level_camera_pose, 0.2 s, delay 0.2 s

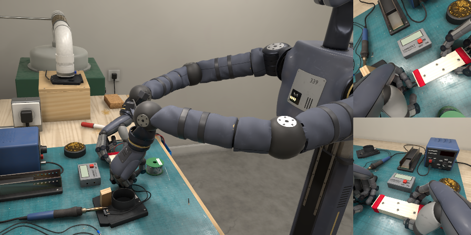R -140 511 847, 21 81 -54, -93 0 -36, 30, tips 13 24 124, 23 68 125, 5 69 125, -10 43 56, -22 42 51. L -76 521 753, 30 89 35, 83 -42 37, 5, tips 17 -32 106, 18 -61 107, 7 -44 74, -10 -40 66, -21 -39 60. Camera 533, 4 39 92, 100 -9 0
R465628462521581446407500464030t500500500i500500500m500500500r500500500l500500500 L481630438530589535583458537005t500500500i500500500m500500500r500500500l500500500

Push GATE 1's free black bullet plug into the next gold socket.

R466629459522581446407500463015t505534488i498483495m501484493 L480630443530589535584458535006i500499501l500500499
